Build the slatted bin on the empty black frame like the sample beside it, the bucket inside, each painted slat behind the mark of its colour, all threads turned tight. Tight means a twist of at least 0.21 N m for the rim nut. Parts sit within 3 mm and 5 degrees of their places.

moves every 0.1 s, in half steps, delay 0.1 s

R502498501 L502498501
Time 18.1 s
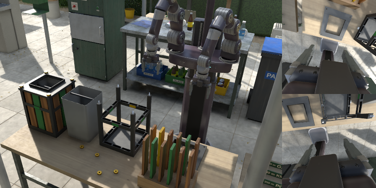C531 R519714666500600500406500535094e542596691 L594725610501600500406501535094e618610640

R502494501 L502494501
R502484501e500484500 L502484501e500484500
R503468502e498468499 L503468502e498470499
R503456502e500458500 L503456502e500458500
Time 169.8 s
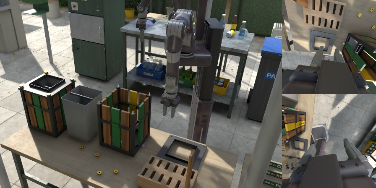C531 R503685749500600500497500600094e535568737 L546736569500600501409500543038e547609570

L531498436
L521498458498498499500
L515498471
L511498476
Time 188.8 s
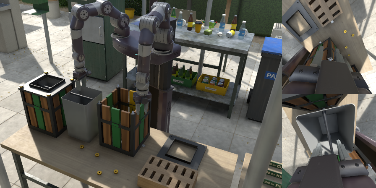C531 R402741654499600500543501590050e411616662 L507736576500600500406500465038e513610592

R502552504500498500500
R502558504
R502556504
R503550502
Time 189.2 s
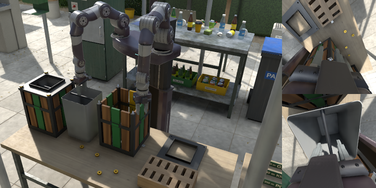C531 R402752654500600500542500591050e409627660 L506736576500600500406500465038e513610592

R502544501
R502532501e509536508 Le498500499
R502518501
R502506501
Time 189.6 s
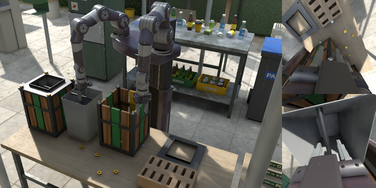C531 R402762654500600500542500591050e410637661 L506736576500600500406500465038e513610592

hold
hold
R501498503500500500460
R501498503500500500460
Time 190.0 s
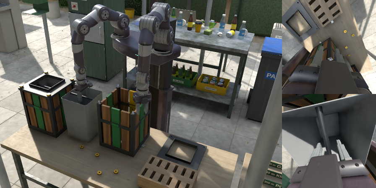C531 R402763654499600500542501591050e410638661 L506736576500600500406500465038e513610592

R502498501500500500460
R502498501500500500481
hold
R502490501
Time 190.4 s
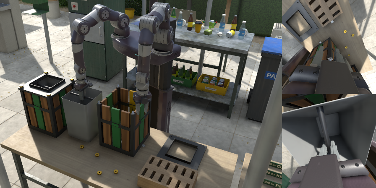C531 R402763654499600500542501591014e410637661 L507736576500600500406500465038e513610592

R501474503
R499446502
R502422501
R502402501 L503498502
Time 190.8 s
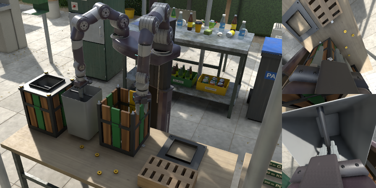C531 R402756654500600500542501591014e410632661 L506736576500600500406501465038e513610592

R500394500
R500394500
R498396499
R498396499
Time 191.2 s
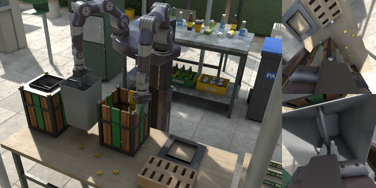C531 R402734654500600499542501591014e414612664 L506736576500600500406500465038e513610592

R500398500
R500398500500500500500
R500396500
R497396501
